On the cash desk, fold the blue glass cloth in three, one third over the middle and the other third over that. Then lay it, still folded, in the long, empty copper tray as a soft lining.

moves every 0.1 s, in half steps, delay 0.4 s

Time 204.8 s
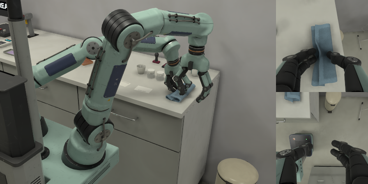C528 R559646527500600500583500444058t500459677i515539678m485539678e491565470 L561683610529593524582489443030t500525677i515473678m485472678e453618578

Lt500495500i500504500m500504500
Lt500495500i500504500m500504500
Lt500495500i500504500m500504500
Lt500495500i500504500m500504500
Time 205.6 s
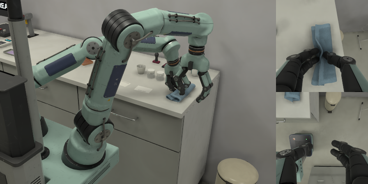C528 R559646527500600500583500444058t500459677i515539678m485539678e491565470 L561683610529593524582489443010t500513677i515482678m485480678e453618578

Lt500497499i500505500m500506500
Lt500498499i500506499m500507499
Li500507499m500508499
Li500507499m500508499
Li500507499m500503499
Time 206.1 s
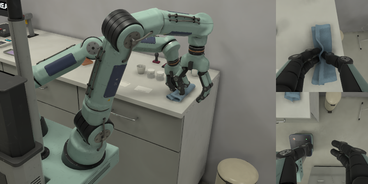C528 R559646527500600500583500444058t500459677i515539678m485539678e491565470 L561683610529593524582489443003t500509678i515485679m485483679e453618578

Li500508498
Li500505498
Lt500492496i500506497m500508497
Lt500488495i500508496m500511496
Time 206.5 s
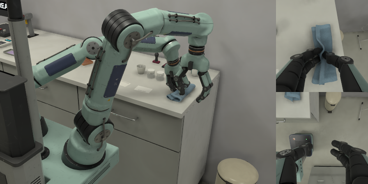C528 R559646527500600500583500444058t500459677i515539678m485539678e491565470 L561683610529593524582489443002t500512678i515489679m485486680e453618578

Lt500486494i500511496m500513496
hold
Lm500511496
Li500510496
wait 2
L500494500
L500486500
L500474500
L498464500
L494448500
L490434500
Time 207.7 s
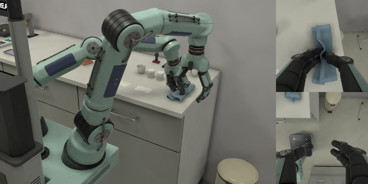C528 R559646527500600500583500444058t500459677i515539678m485539678e491565470 L561683610529593524582489443000t500511678i515490679m485487679e453618578

L482424500
L474424502500504502500
L464430510500510502500
L454442518500518502500e448438532
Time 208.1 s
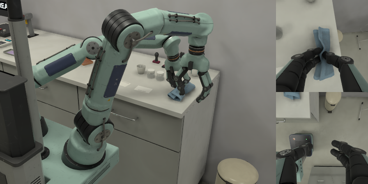C528 R559646527500600500583500444058t500459677i515539678m485539678e491565470 L560675610529593524582489443000t500511678i515490679m485487679e453617577

L444458526502530502500e428430551
L436474533502544502500e419434561
L428488541502554504500e413444569
L424496547502562506500
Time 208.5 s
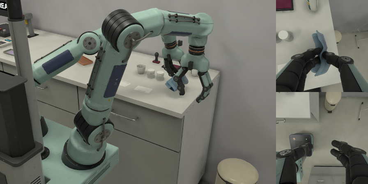C528 R559646527500600500583500444058t500459677i515539678m485539678e491565470 L556660610529593523580489440000t500511678i515490679m485487679e449609577

L424502549502564506500
L428504549502564504500
L430504547502562504500e439502565
L430502547502562506500e449512562
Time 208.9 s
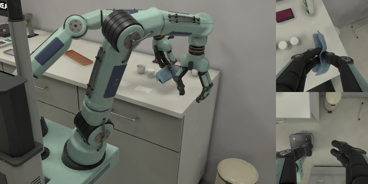C528 R559646527500600500583500444058t500459677i515539678m485539678e491565470 L544654616533593517563492423000t500511678i515490679m485488679e432595589

L430504547502562506500
L432502547502560504500
L434504545502560504500
L434504543502560506500
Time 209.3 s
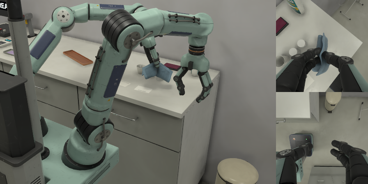C528 R558646527500600500583500444058t500459677i515539678m485539678e491565470 L527654626535594502517496402000t500511678i515490679m485488679e417592603

L436504543502558506500
L438502541502556506500
L438504541502556506500
L438504541504556504500
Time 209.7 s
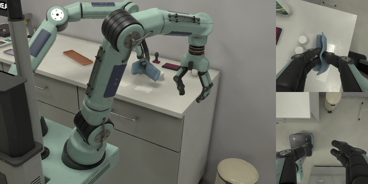C528 R558646527500600500583500444058t500459677i515539678m485539678e491565470 L512655636530595489473498404000t500511678i515490679m485488679e408594612

L438504541504556504500
L438502541504556506500
L440504539502556506500
L442504537502556506500
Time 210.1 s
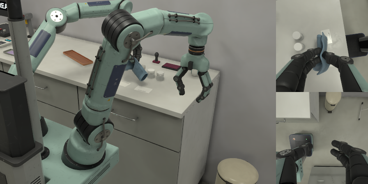C528 R558646527500600500583500444058t500459677i515539678m485539678e491565470 L500655643522596481441498419000t500511678i515490679m485488679e405598617

L440504539504556504500
L438504539504556504500
L434504541502560502500
L430504543502562500500
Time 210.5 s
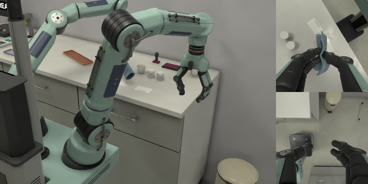C528 R559646527500600500583500444058t500459677i515539678m485539678e491565470 L484656653509597477412497453000t500511678i515490679m485488679e405601620

L428502545502564498500
L428502545502564498500e470498512
L428504545500566498500e464500512
L426504545500566496500
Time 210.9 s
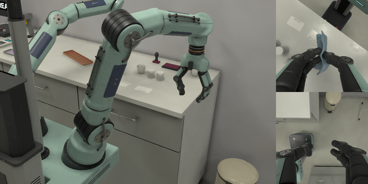C528 R559646527500600500583500444058t500459677i515539678m485539678e491565470 L471657661498597477400496493000t500510678i515490679m485488679e404602622

L424502547500566494500
L424504547500568494500
L426504545500566496500
L428504543500564496500
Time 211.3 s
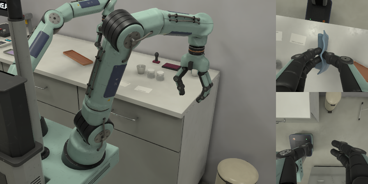C528 R559646527500600500583500444058t500459677i515539678m485539678e491565470 L455658671490598481408498538000t500510678i515491679m485488679e397601624

L428502545502564494500
L426502545502566494500e442494507
L442502535500552496500e454500508
L462502524500532498500
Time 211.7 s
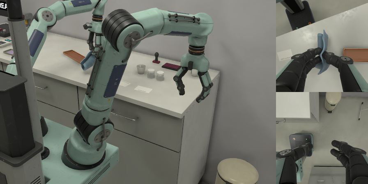C528 R558646527500600500583500444058t500459677i515539678m485539678e491565470 L441658680487598486432502573000t500510678i515491679m485488679e388599625

L478500516500522500500
L480500512500518500500e482504504
L482502510500514500500e470518514
L488502506502510498500e472518518
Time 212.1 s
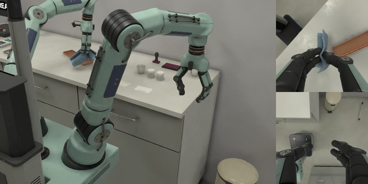C528 R558646527500600500583500444058t500459677i515539678m485539678e491565470 L425659689486599493472503596000t500510678i515491679m485488679e377598626

L496500504e486508508
R500500498 L500496500500500500500e498502502
hold
hold
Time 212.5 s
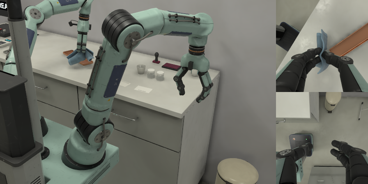C528 R558646527500600500583500444058t500459677i515539678m485539678e491565470 L420659692486599495488503599000t500510678i515491679m485488679e373599628

hold
hold
hold
hold
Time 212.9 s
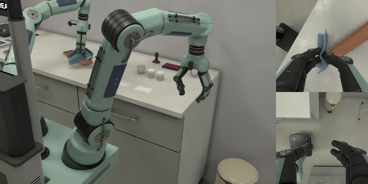C528 R558646527500600500583500444058t500459677i515539678m485539678e490565470 L419659693486599496490503599000t500510678i515491679m485488679e371600629

hold
hold
hold
hold
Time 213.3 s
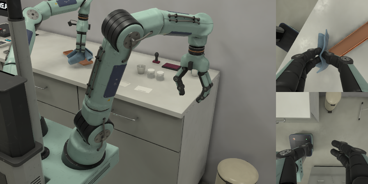C528 R558646527500600500583500444058t500459677i515539678m485539678e490565470 L419659693486599496490503599000t500510678i515491679m485488679e371600629

hold
hold
hold
hold
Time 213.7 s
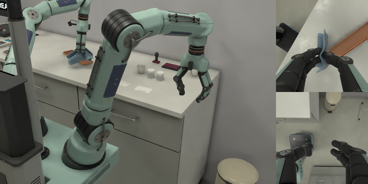C528 R558646527500600500583500444058t500459677i515539678m485539678e490565470 L419659693486599496490503599000t500510678i515491679m485488679e371600629

hold
hold
L500500502500498500500
L498500504500492500500
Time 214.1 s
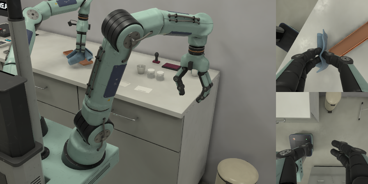C528 R558646527500600500583500444058t500459677i515539678m485539678e490565470 L419659693486599496490503599000t500510678i515491679m485488679e371600629

L498498510500482498500
L496496514498472496500
L494496518498460496500
L492496524498452496500
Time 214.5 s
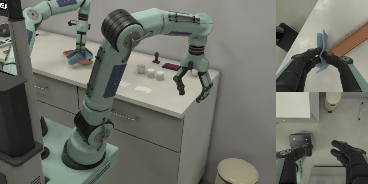C528 R558646527500600500583500444058t500459677i515539678m485539678e490565470 L419659693486599496489503599000t500510678i515491679m485488679e371600629

L492496528498446496500
L490496528498444496500
L490496528500444496500
L490496528500444496500
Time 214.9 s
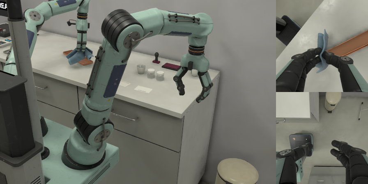C528 R558646527500600500583500444058t500459677i515539678m485539678e490565470 L418659695489599493474504597000t500510678i515492679m485488679e373603631

L492496528500444494500
L492498528502442494500
L490498528502442494500
L490498528502442496500e490518508
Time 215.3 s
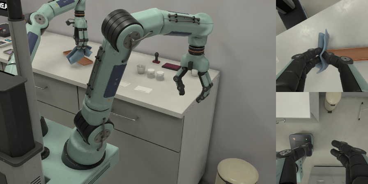C528 R558646527500600500583500444058t500459677i515539678m485539678e490565470 L416658701497599488435507576000t500510678i515492679m485487679e377607633

L490500528502442496500
L492500528504442496500
L492498526504442496500
L492498524504444496500
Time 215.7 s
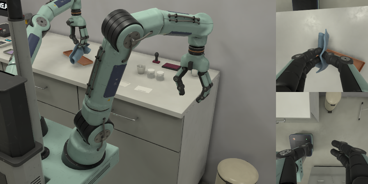C528 R558646527500600500583500444058t500459677i515539678m485539678e490565470 L415657707506599490410510542000t500510677i515492678m485487679e377611636

L492500526504444496500
L490500528506442496500
L492500526506444496500
L494500524506448496500
